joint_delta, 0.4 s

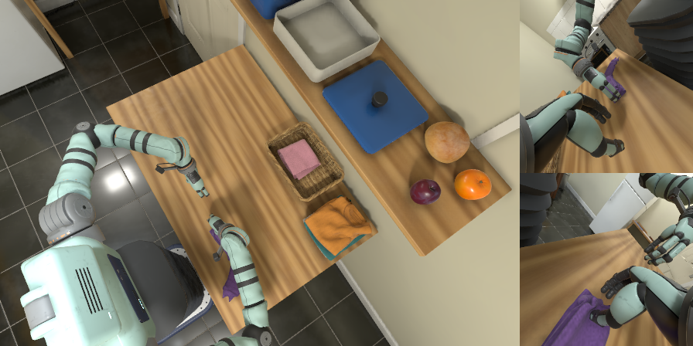R joints 58 27 -66 98 89 -66 -5, 378 64 28, 0 1 -100, -10 100 1, 31, tips 13 17 104, 18 62 105, 3 61 105. L joints 30 66 -29 119 112 -77 -16, 388 209 102, 0 0 -100, -17 99 0, 39, tips 12 -13 104, 18 -65 105, 3 -66 105. Torso joints 255. Base. Camera 345 -118 1221, 23 22 -95, 84 -54 8

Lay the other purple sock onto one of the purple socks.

R485496510498496523475501t500500500i500500500m500499500 L500500500500500500500499t500500500i500500500 B500500500
